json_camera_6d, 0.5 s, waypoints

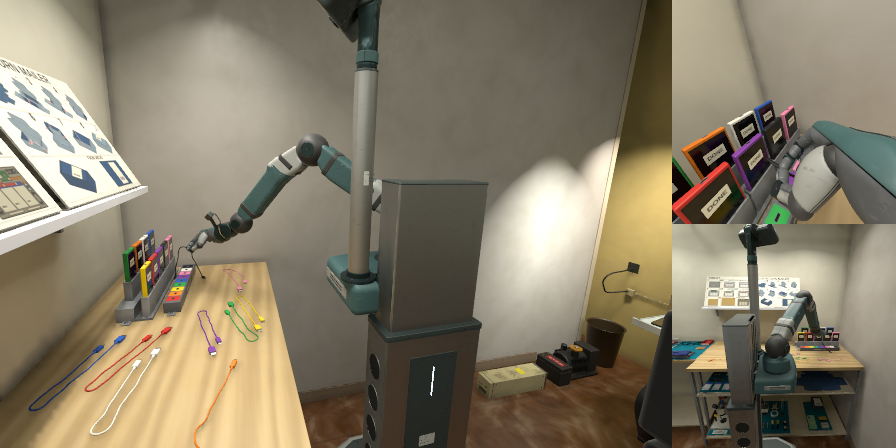R -529 97 1165, -72 66 -22, -44 -20 87, 0, tips 18 40 106, 19 50 107, 7 45 63. Base. Camera 501, 3 -98 -20
{"arm": {"position": [-0.529, 0.097, 1.165], "rotation": [-0.531, -0.728, -0.433, -0.445, -0.195, 0.874], "gripper": 0.000, "thumb": [0.018, 0.040, 0.106], "index": [0.019, 0.050, 0.107], "middle": [0.007, 0.045, 0.063]}, "base": [0.000, 0.000, 0.000]}

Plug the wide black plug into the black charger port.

{"arm": {"position": [-0.545, -0.059, 1.207], "rotation": [-0.550, -0.741, -0.385, -0.367, -0.199, 0.909], "gripper": 0.000, "thumb": [0.019, 0.050, 0.101], "index": [0.021, 0.041, 0.102], "middle": [0.007, 0.044, 0.063]}, "base": [0.000, 0.000, 0.000]}
